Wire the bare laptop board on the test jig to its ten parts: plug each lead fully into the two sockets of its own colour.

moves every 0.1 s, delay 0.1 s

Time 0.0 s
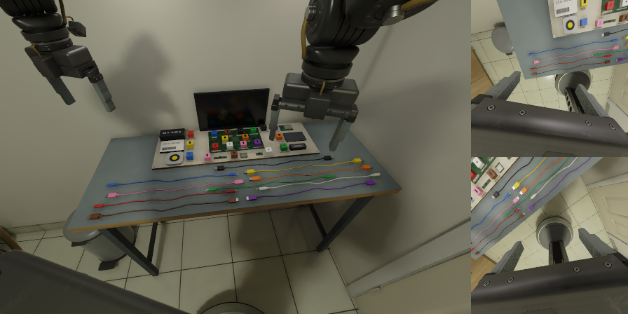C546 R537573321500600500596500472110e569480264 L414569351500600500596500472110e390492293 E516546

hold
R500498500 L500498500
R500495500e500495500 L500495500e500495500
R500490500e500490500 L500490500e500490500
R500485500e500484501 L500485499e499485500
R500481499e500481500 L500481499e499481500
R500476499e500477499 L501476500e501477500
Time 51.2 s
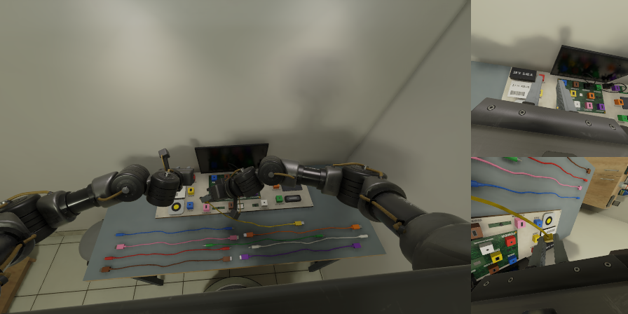C553 R472671326429570505434435463016e582617308 L453656348501567575600500499029e382609283 E495552

R505474530461522496500 L459504482491508498500e463472478
R528487535462524494500 L461503482489505501500e472475485
R539500536465526492500 L467503485489502503500e482477494
R541514536467530491500 L471502487490500504500
R536524533470533490500 L474503489492499503500
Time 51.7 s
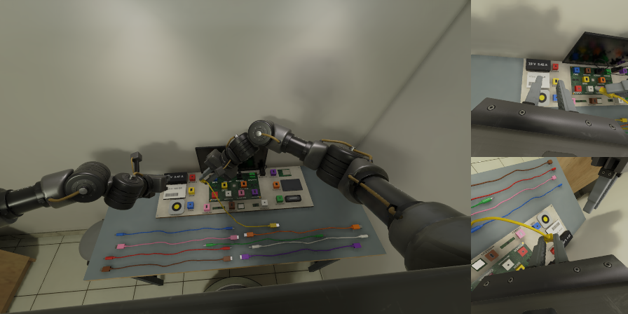C553 R475662341432572486429440537016e572607316 L435658340509576564599498489029e365594276 E495552

R527534528472535490500 L484502493
R520541524475536490500 L493501497498500501500
R515547520477536491500
R512549517480534492500
R508543512485527494500
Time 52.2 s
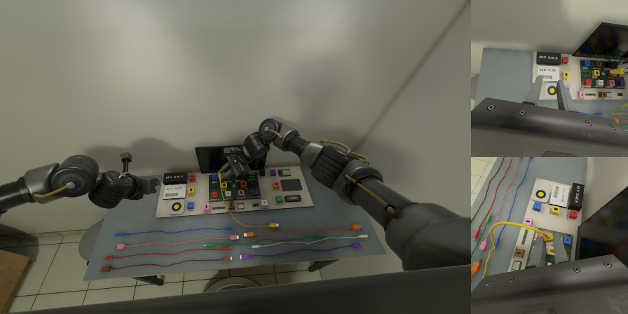C553 R488679355436576490464482591016e568609315 L428658337506581558599500489029e363590275 E495552

R503532508492517496500
R500522505496509498500
R499515502498505499500
R500508501
hold
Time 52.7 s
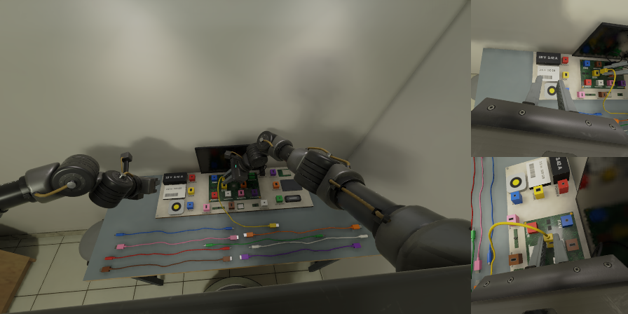C553 R490695359438579496492499600016e557611313 L428658337506581558599500489029e363590275 E495552

R501500501500500500500
hold
R499500500
hold
hold
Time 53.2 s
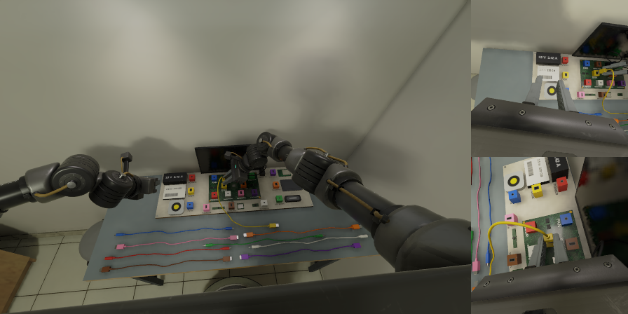C553 R490696359439579496493500600016e555611313 L428658337506581558599500489029e363590275 E495552

hold
hold
R501503500
R500505500499501499500
R500506500
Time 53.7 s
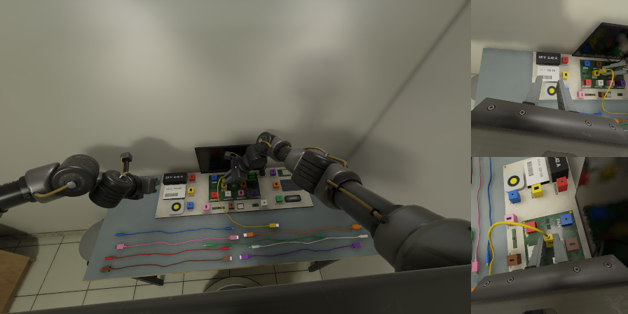C553 R490696359438579496493499600016e554610313 L428658337506581558599500489029e362590275 E495552

R499505500
R500507499e491498500
R500506500501500499500e490498499
Re492498499
Re495499499
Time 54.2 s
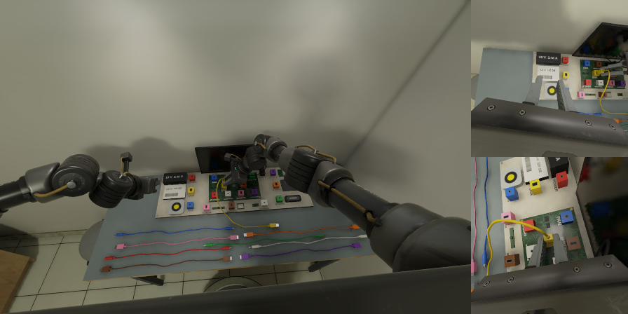C553 R490699359439579496493500600016e548608314 L428658337506581558599500489029e363590276 E495552

Re499500500
Re500501500
R500502501500500500500
Re500501500
hold
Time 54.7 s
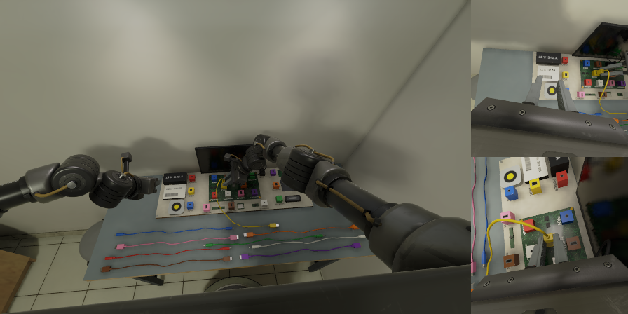C553 R490699359439579496493500600016e546608314 L428658337506581558599500489029e363590276 E495552

hold
L500500501
R500503500
R500505500
R500506500
R500507500500500499500
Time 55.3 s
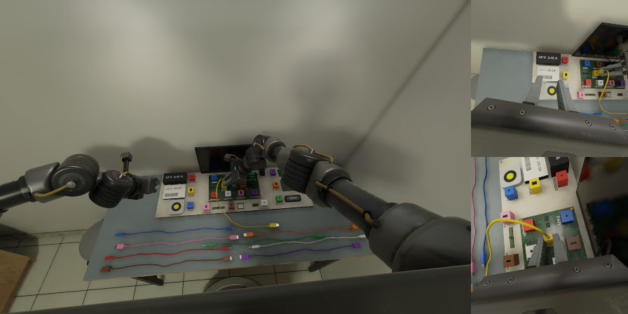C553 R490700359439579496493500600016e546608314 L428658337506581558599500489029e363590276 E495552

R500510501500500498500
R500512501500500497500
R500513500
R500511500
hold
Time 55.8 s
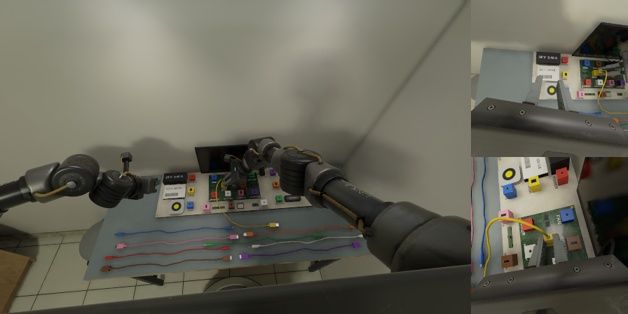C553 R490701360440580495493500600016e543608314 L428658338506581559599500489029e362590277 E495552

hold
R500507499500501499500e514504501
R500501500500501500500e525504503
R500499500500500500500e520503503
Re510501502
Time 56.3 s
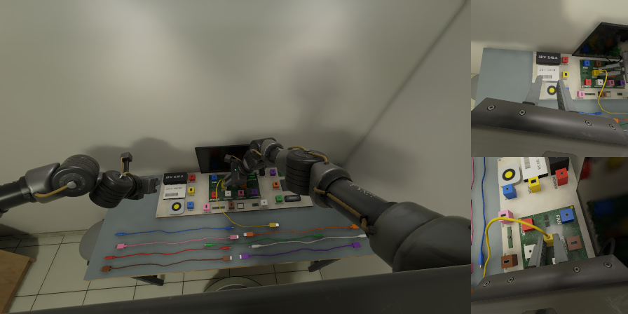C553 R490701360439579496494500600016e549609314 L428658337506581558599500489029e363591276 E495552

hold
hold
hold
hold
R500499500500500501513
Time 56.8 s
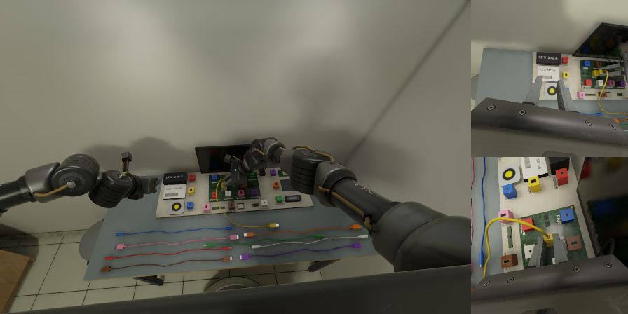C553 R490701359439579496493500600016e551609314 L428658337506581558599500489029e363590276 E495552

hold
hold
hold
R501500500 L501500500500501500500
R503497500 L505501499502505501500
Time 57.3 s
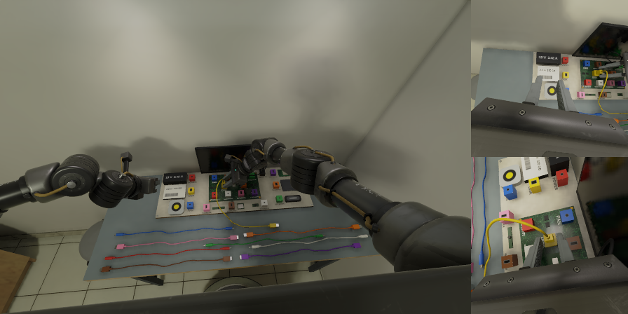C553 R490701359439579496493500600029e552609314 L428658337506581558599500489029e363590275 E495552

R506492500 L509503498504510503500
R510484500 L514504496506516504500
R513478500 L517504496507521506500
R516470501 L518505495509525507500
R518464501 L519505495510526507500
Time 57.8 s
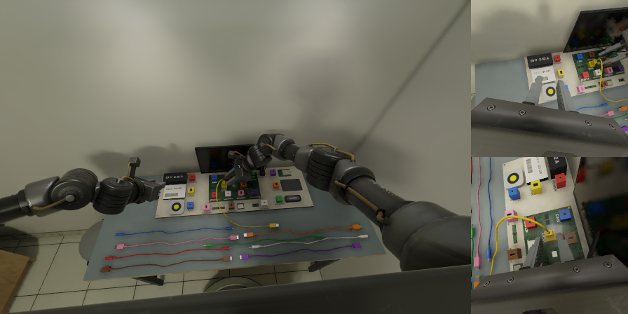C553 R494694359439579496493500600029e563609315 L434660336516577562593509465029e361594270 E495552

R524457501 L520506495512528509500
R528453500 L521506495513530510500e499509488
R534452501 L523507494515533511500e500507491
R538453501 L524507494517535512500
R541457500 L524508494519537514500
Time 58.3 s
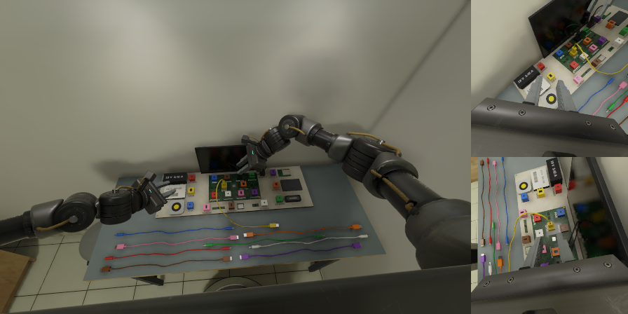C553 R508671360439579497494499600029e587602317 L444664333538567564560534428029e360599263 E495552

R544460500 L525507494521537514500
R544466500 L525508494522537514500
R542472500 L526508494523536515500
R535480500 L527508494524536515500e509504513
R527486500 L528508493525536515500e510503517
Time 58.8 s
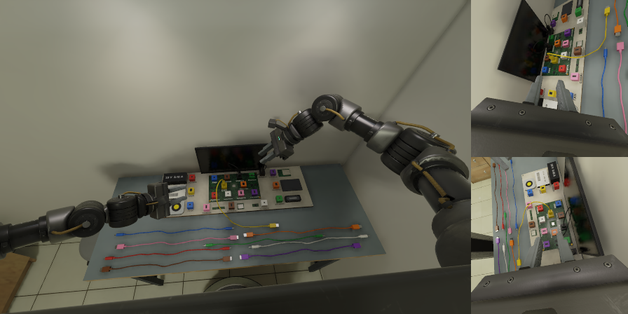C553 R530654360439579496494500600029e607593314 L457668330561557555498570429029e362603264 E495552

R514492500 L529509493526535515500e513505518
R505497500 L531510492528534515500e516506520
L533511492528533514500
L537512491529533514500
L541514490529532514500
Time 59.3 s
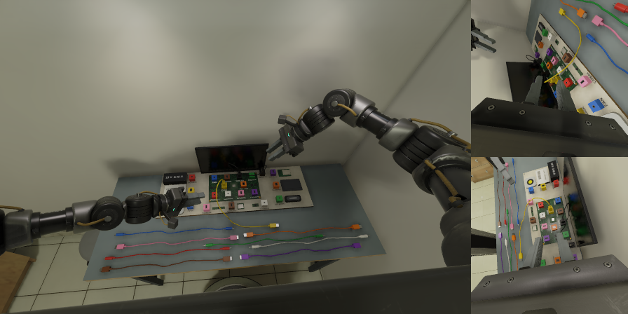C553 R535650359439579496493500600029e612590312 L473673326576552538450585485029e370605273 E495552

L546516489531532514500
L550518488531532513500
L553519488532532513500e544509532
L555521487532532513500e549507533
L555522487532532513500
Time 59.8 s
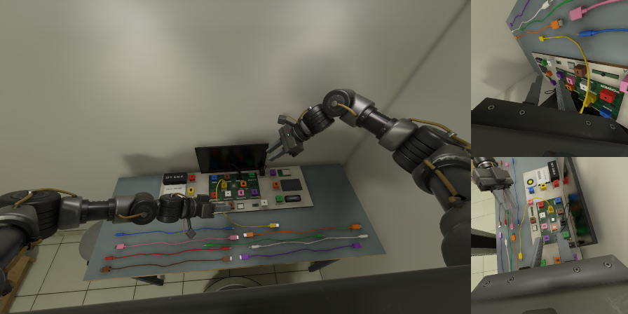C553 R535651359439579496493500600029e612590312 L498681320582554522445560559029e387611287 E495552

L555523487531533512500
L553524488529532510500
L549526489526530508500
L544527490522526506500
L532524494515517504500
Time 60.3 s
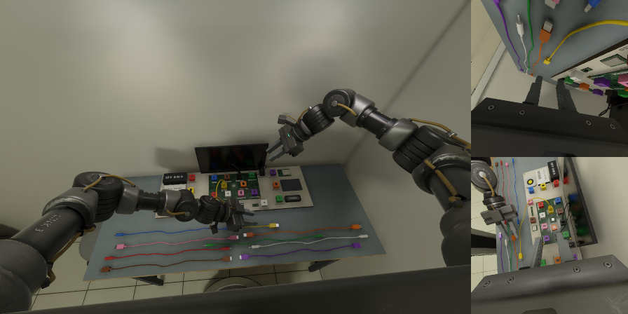C553 R535651359439579496493500600029e612590312 L524694314580560506484511598029e416613300 E495552

L521520496508509502500
L509513498503504501500
L503505499
hold
hold
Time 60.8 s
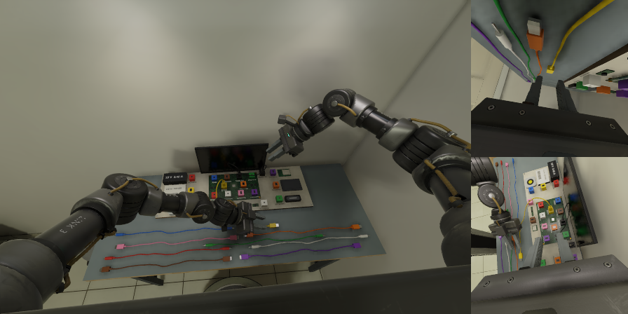C553 R535650359439579496493500600029e612590312 L532701312579562502497500600029e431616300 E495552

hold
L507506501500500500495
L514513501
L518518500500499500500
L517517501
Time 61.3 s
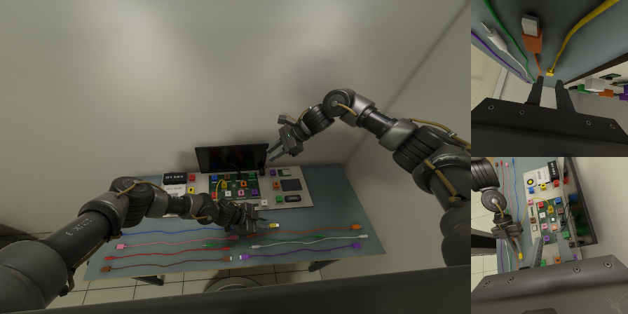C553 R535651359439579496493500600029e612590312 L536705313579562502497500600024e435618298 E495552

L515514501
L513510501
L508507500
L505504500
L502502500
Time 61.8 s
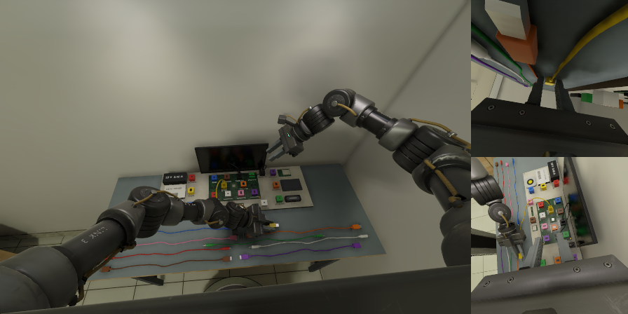C553 R535651359439579496493500600029e612590312 L542710313579562503496500600024e445623294 E495552

hold
hold
hold
L502502500500500500476
R501500500
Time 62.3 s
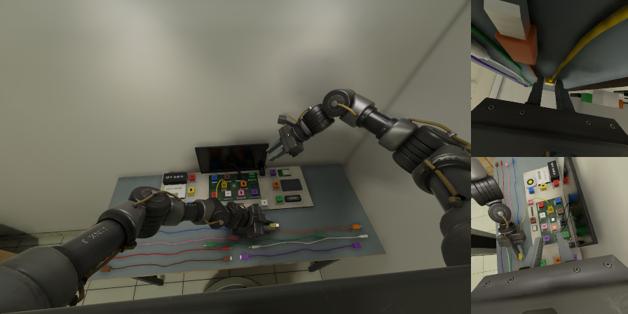C553 R535651360439579496493500600029e612590312 L542710313579562503496500600024e446623294 E495552

hold
hold
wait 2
L501499500
L501493500
L500485500
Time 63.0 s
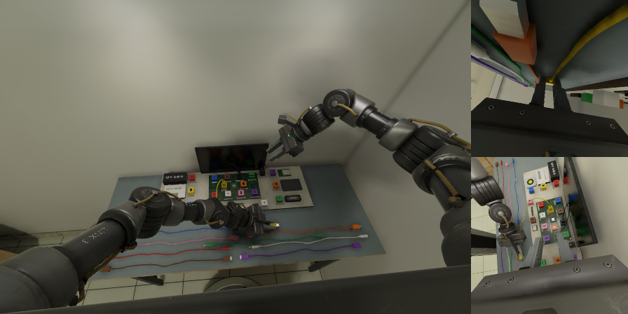C553 R535650359439579496493500600029e612590312 L543710313579561503496500600016e446623294 E495552

L499477500
L499478500
L500487500
hold
hold
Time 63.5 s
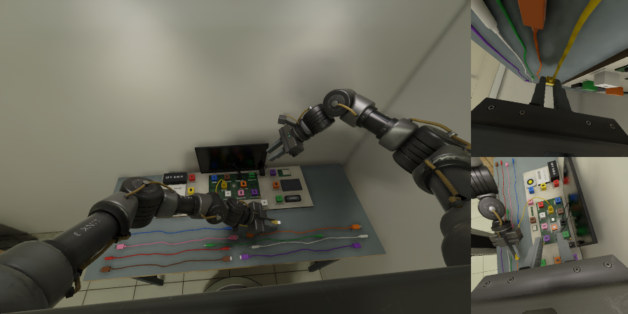C553 R535650359439579496493500600029e612590312 L543702313579562503496500600016e441618298 E495552

hold
hold
hold
hold
hold
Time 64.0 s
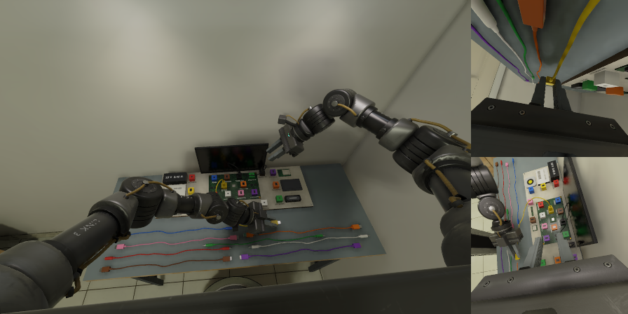C553 R535651359439579496493500600029e612590312 L543702313579562503496500600016e441618298 E495552

L497490500498498500500
L493479501495495500500
L485469503489489501500
L477466503483483502500e466482512
L468466505477477502500
